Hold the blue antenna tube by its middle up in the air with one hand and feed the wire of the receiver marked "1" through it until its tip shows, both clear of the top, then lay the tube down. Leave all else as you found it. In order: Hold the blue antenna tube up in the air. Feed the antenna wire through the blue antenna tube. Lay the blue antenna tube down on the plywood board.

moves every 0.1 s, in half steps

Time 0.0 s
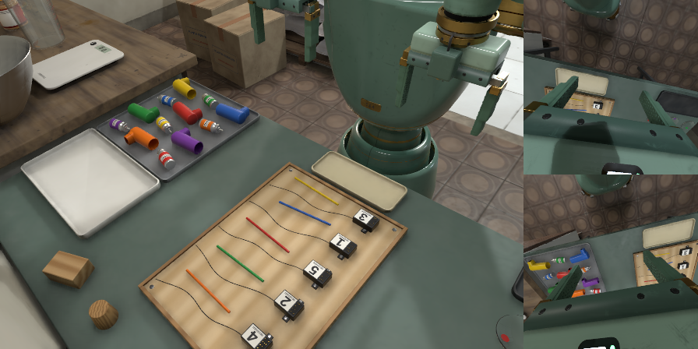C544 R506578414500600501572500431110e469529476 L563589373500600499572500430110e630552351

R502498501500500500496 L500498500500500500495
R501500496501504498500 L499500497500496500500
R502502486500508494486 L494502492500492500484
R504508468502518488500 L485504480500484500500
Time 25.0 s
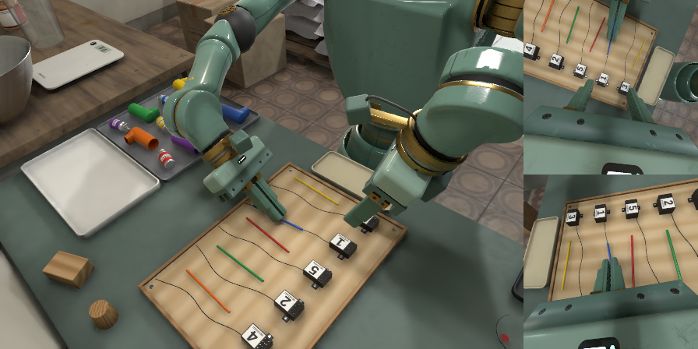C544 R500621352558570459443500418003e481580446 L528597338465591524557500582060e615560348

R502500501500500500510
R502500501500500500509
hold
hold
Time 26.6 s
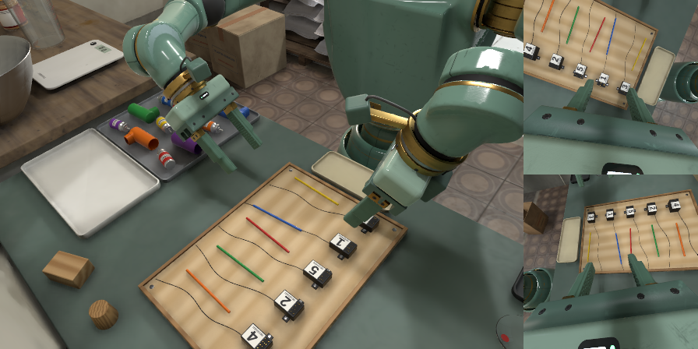C544 R487601367558570459442500418060e465571461 L528597338465591524557500582060e615560348

hold
hold
hold
hold
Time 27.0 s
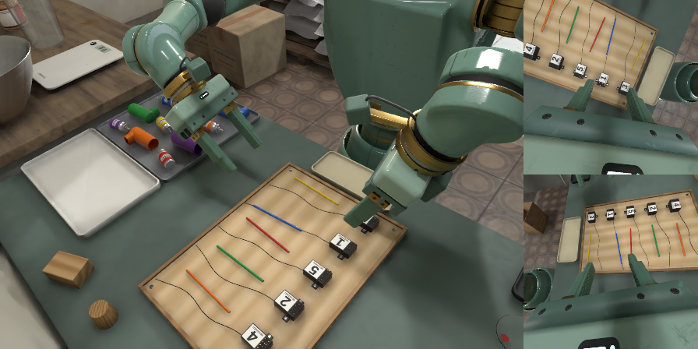C544 R487601367558570459442500418060e465571461 L528597338465591524557500582060e615560348

hold
hold
hold
hold
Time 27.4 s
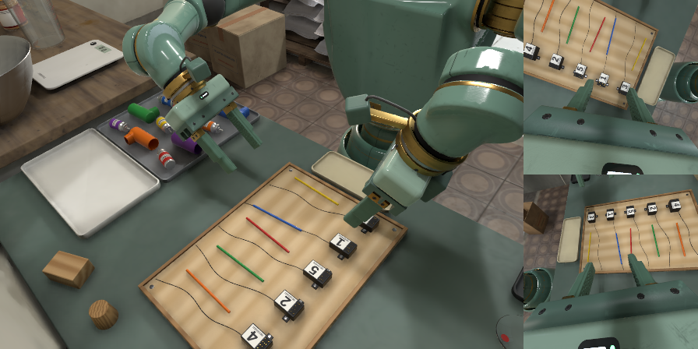C544 R487601367558570459442500418060e465571461 L528597338465591524557500582060e615560348

done
